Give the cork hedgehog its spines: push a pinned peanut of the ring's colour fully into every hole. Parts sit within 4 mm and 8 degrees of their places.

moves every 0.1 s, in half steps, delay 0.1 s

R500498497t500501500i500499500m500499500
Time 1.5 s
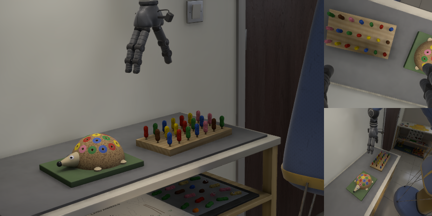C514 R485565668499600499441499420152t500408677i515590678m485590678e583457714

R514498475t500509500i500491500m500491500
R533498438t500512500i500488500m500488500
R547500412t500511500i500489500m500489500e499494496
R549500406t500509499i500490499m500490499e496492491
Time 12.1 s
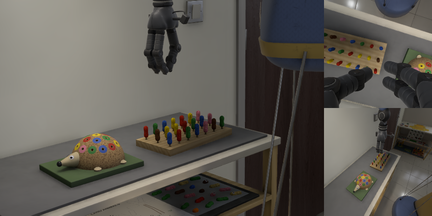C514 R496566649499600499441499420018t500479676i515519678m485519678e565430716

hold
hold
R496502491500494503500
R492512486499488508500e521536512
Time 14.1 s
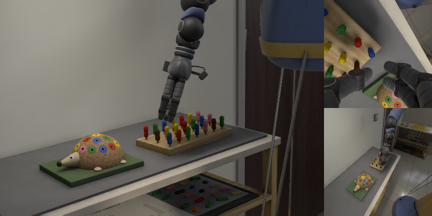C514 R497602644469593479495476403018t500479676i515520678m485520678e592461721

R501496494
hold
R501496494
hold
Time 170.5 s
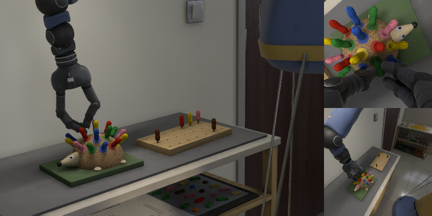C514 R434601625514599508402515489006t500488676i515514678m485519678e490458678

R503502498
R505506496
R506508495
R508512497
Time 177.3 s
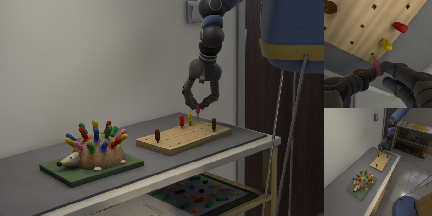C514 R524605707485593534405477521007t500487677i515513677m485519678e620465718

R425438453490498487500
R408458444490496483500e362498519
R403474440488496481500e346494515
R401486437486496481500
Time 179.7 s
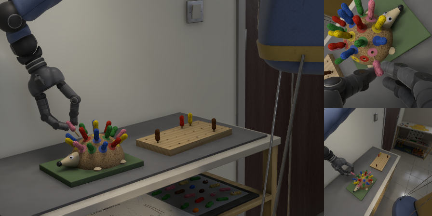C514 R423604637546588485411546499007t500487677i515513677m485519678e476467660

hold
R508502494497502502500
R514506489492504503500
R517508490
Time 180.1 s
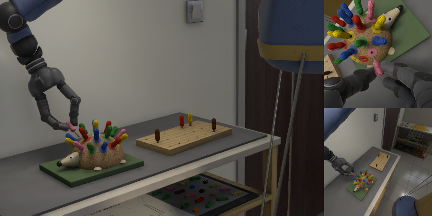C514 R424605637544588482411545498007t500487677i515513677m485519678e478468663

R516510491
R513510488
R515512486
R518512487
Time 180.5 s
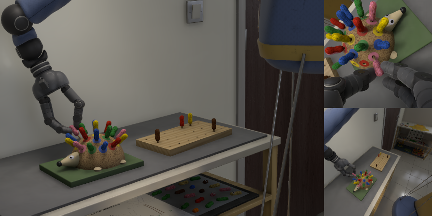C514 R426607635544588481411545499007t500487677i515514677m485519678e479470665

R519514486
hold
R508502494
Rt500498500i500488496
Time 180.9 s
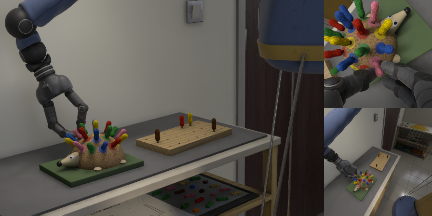C514 R428609634544588481410544498007t500487676i515514677m485519678e480471666

R505500496t500496501
Rt500497501i500491497
Rt500502499i500498499
R504498499t500504499i500503501m500501500
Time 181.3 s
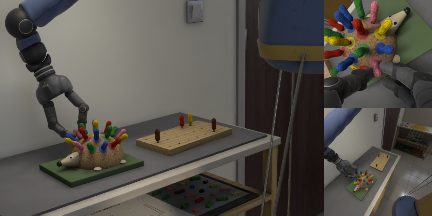C514 R428610634544588481410544499010t500482678i515511677m485519678e480471666

Rt500502499i500505501m500503500
R501494502t500500499i500505500m500504500
R489482508t500499499i500504500m500503500
R480468520m500499500
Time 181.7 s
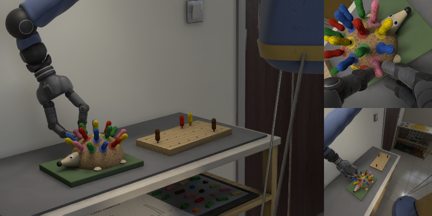C514 R428609634544588481411545498013t500484677i515517678m485522678e480470666

R503464540502500503500t500496500m500497500
R539468558506500508500e549466558
R573478568511500514500i500501500e578462591
R588484564513500518500t500498500e593464598
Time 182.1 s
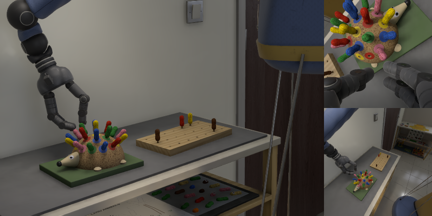C514 R431603644541590484409541500016t500480676i515518678m485520678e490463678

R594490559516500521500
R595494557517500522500
R595496554518500524500
R597498553520500523500e615482574
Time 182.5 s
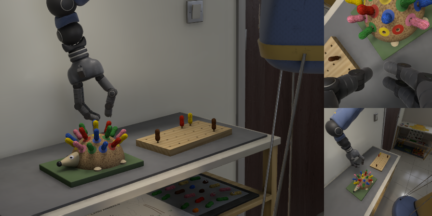C514 R450602658526596495404526504018t500479676i515519678m485520678e514457698

R597498550519500526500e618486564
R596498551519500526500
R598502551519500526500
R598504551519500526500
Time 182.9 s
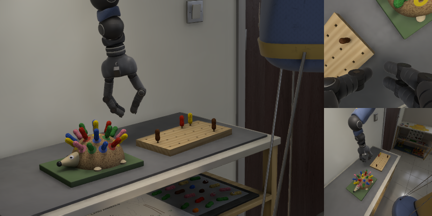C514 R469603670507599508400507506018t500479676i515519678m485520678e540455711

R600504550519500526500e640510543
R599504549520500523500
R599506549518502521500
R596508548516502521500
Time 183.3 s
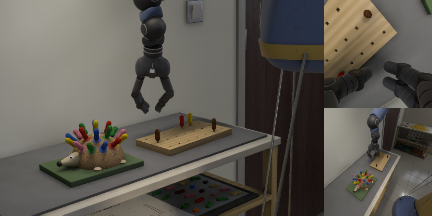C514 R489604681490597522401488506018t500479676i515519678m485520678e570458719

R588512544513500518500e664538512
R578514537510500513500e651542502
R559520528506500508500e616534498
R539520518505500506500e575522494
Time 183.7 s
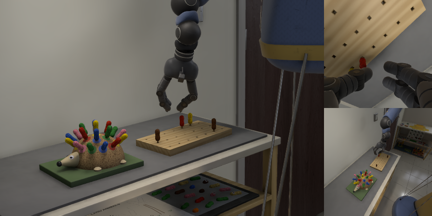C514 R506607691480593530403477506018t500479676i515519678m485519678e599465721

R519514508
hold
hold
R500496497
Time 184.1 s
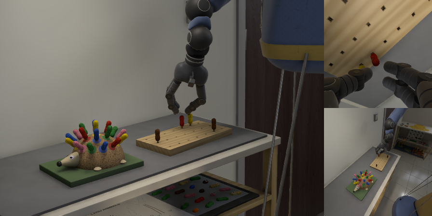C514 R510610693478592531403475505018t500479676i515519678m485519678e603466720

R502498499
R500506497
R500518497500500497500
R499528496e487518502
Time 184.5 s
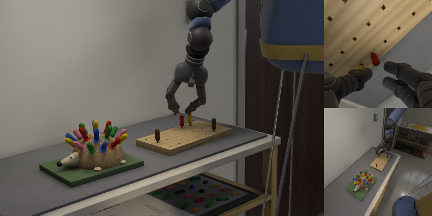C514 R510611693478592531403475505018t500479676i515519678m485519678e602467720

R499532496
R503522498
hold
hold
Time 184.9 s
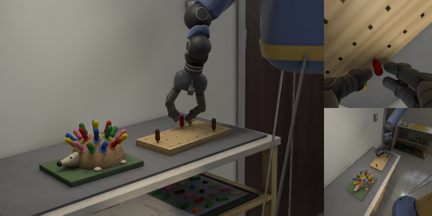C514 R510617694479593531403476505018t500479676i515519678m485519678e600470720

hold
Rt500507500i500491499
Ri500490498
Ri500490498
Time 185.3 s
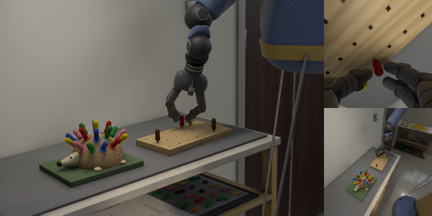C514 R510617693479593531403476505013t500482676i515516677m485519678e600470720

Rt500504500i500489497
Rt500506499i500489497
Rt500509498i500488496
Rt500512497i500487495
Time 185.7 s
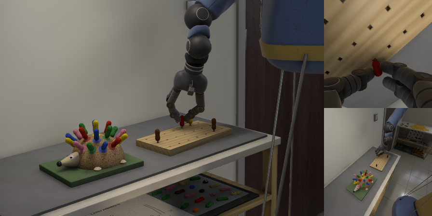C514 R510617693479593531403476505010t500483678i515512677m485519678e600470720

Rt500513496i500486493
Rt500514495i500486494
hold
hold
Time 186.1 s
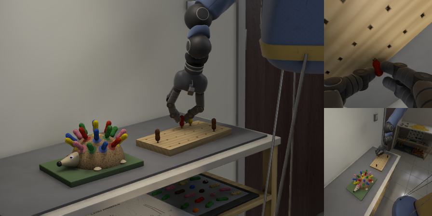C514 R510617693479593531403476505008t500486678i515513678m485519678e600470720

R500476497
R495454494
R471444482496500498500
R443448468489500496500
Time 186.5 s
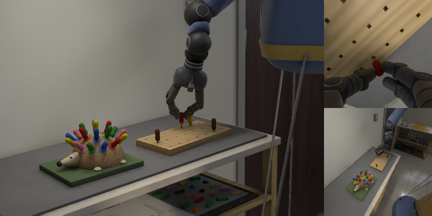C514 R508610692479593530403476505008t500486678i515514678m485519678e601468720

R418458454483500490500
R410472450479500488500
R404480449475500486500e394490499
R406482448470500487500e398486494
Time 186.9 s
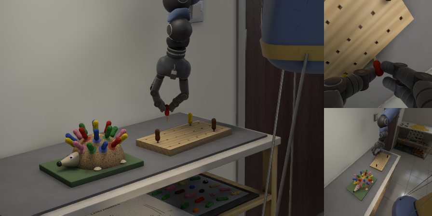C514 R492604683484597518402483507008t500486678i515514678m485519678e581467720

R406484448469500486500e397494489
R409488448468500484500e399502485
R404488449466500485500e398506481
R404490449466500485500e398506477
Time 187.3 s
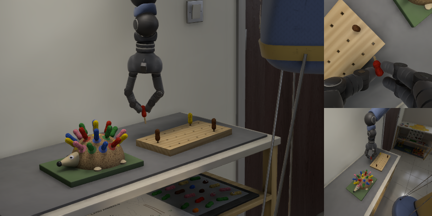C514 R473602672496600496401496510008t500486678i515514678m485519678e560466717

R406494448468498487500
R406494445468498487500
R408498444470500487500
R408500444474500489500
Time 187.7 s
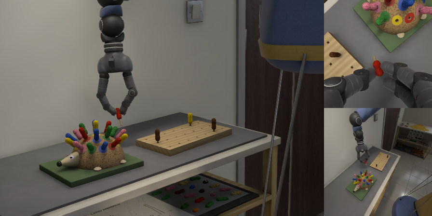C514 R453601661506596473401509508008t500486678i515514678m485519678e538469710

R418502447478500491500e401522454
R432504449482500493500
R454508455489500496500
R472510463
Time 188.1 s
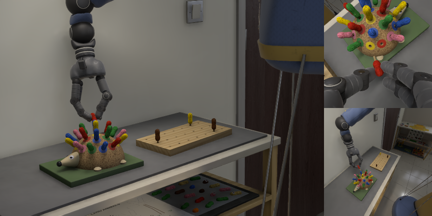C514 R437602650513590459402517506008t500486678i515514678m485519678e521473701

R490506480
hold
R503498498
hold
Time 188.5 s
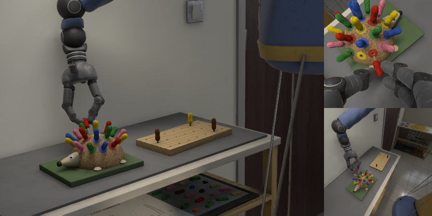C514 R435604646513590458402517506008t500486678i515514678m485519678e519475700

hold
R505504494497502500500
R508510491494504499500
R509512488
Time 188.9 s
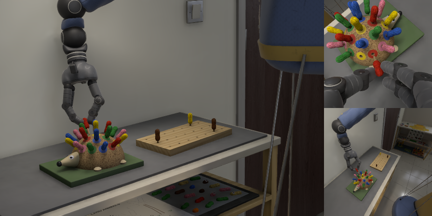C514 R435605645513589456402518507008t500486678i515514678m485519678e520476700

R506510485
R507508482498500501500
R507510482
R510514480
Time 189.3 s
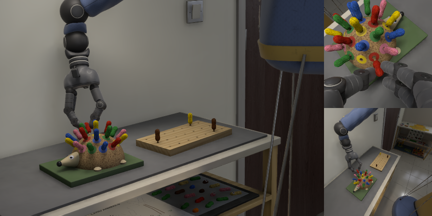C514 R436607643513588455402517507008t500486678i515514678m485519678e521478700

R510516477
R508510484
hold
hold
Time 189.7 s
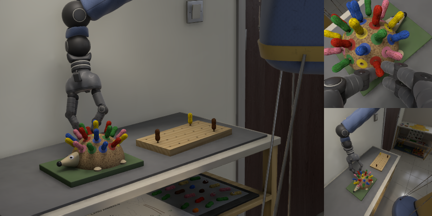C514 R437610641512588455402517507007t500487677i515514678m485519678e521480700

Rt500499500i500493498
R502500493i500498499
R502498496i500501500m500501500
R500496500t500499500i500502500m500503500
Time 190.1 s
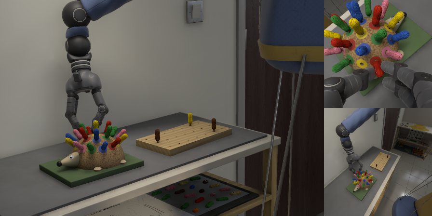C514 R437610641513588455402517507010t500485678i515515678m485520678e521480700

R495482514t500498499i500503500m500504500
R493470528t500497499i500504500m500505500
R512464549504498502500t500493499i500504500m500502500e517470512
R541470562511498504500t500495500i500503500m500499500e540466527
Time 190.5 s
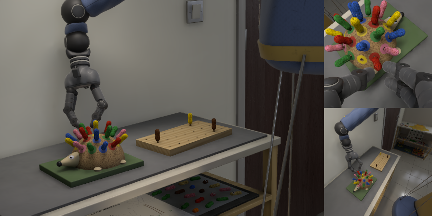C514 R437605647512589456402517507017t500481677i515519678m485524678e523476702

R566476565516498508500t500497500i500501500m500496500e574468539
R583486561517496510500m500496500e588476541
R589490559521494512500e590478540
R591492555525494514500e593480538
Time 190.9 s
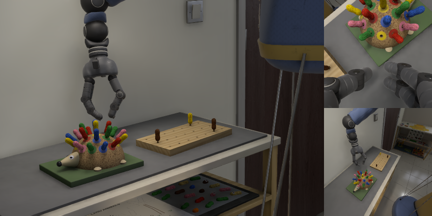C514 R452602661506594468401509506019t500478677i515520678m485520678e541470711

R591494552528494514500
R591494552528494514500
R593498551528494514500
R596500551529494516500
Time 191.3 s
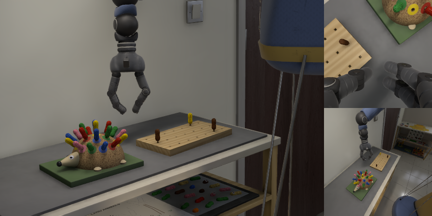C514 R471602673497599487400497502019t500478677i515520678m485520678e563467718

R593500548529494516500e612492516
R593500548529494516500
R593502548529494516500
R596506548528496514500
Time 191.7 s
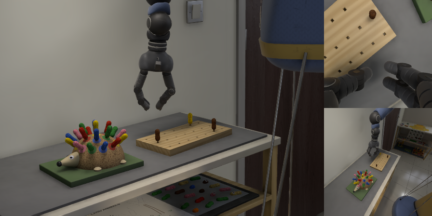C514 R490603685485599507401485496019t500478677i515520678m485520678e588466721

R595506547525496514500
R592508546522496513500
R586510541520496510500
R575512537516498508500
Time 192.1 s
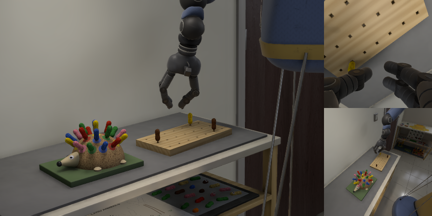C514 R509605696476594523403478490019t500478677i515520678m485520678e613466719

R555518526509498506500
R538522517505498504500
R518514507t500501500
hold
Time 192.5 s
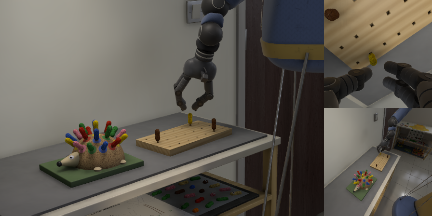C514 R517609700473592527404476488019t500478677i515520678m485520678e622465717

hold
hold
R502508499
R500522500
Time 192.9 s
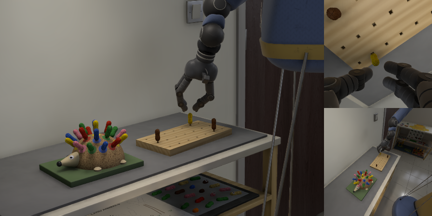C514 R517610701473592527404476488018t500479677i515520678m485520678e622465717

R500532500
R500532497
R502520496
hold
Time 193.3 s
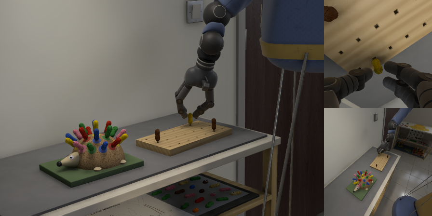C514 R517617701473593527404476488018t500479677i515520678m485520678e618467718

hold
hold
Rt500507500i500491499
Ri500489498
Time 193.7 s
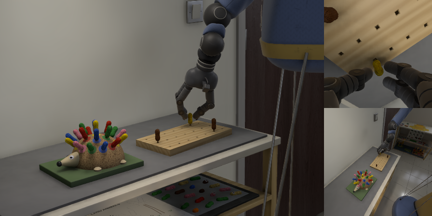C514 R517616701473592527404476488013t500482677i515516678m485520678e618467718

Ri500489498
R500498497i500489497
Rt500505498i500487495
Rt500507498i500486494
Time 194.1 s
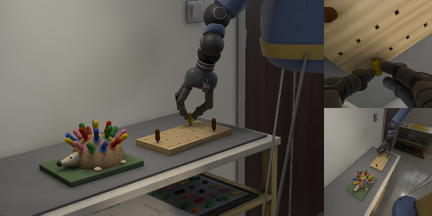C514 R517616701473592527404476488010t500483678i515512677m485520678e618467718

Rt500509496i500486493
Rt500511495
Rt500513494i500486493
Rt500515494
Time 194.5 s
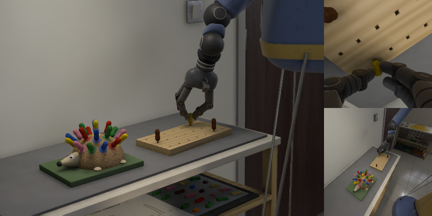C514 R517617701473593527404476488009t500485677i515512677m485520678e618467718

hold
hold
R500476497
R496456495499500498500
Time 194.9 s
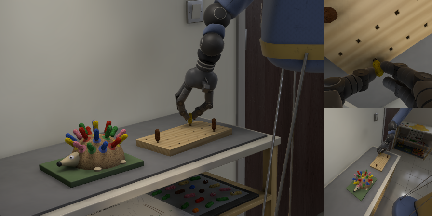C514 R517615701473593527404476488008t500486676i515513677m485520678e619467718

R473448480493500500500
R442456463490498503500
R424466452482496503500
R415472446478494504500
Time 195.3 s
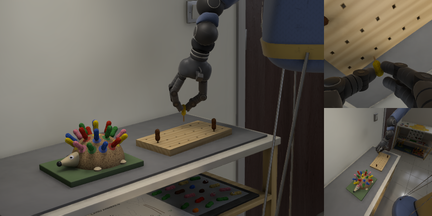C514 R505606693471594517404473489008t500486676i515513677m485520678e615466719

R415476446474494505500e447498510
R416480445469494506500e445496506
R410478440464494509500
R410480440463492508500
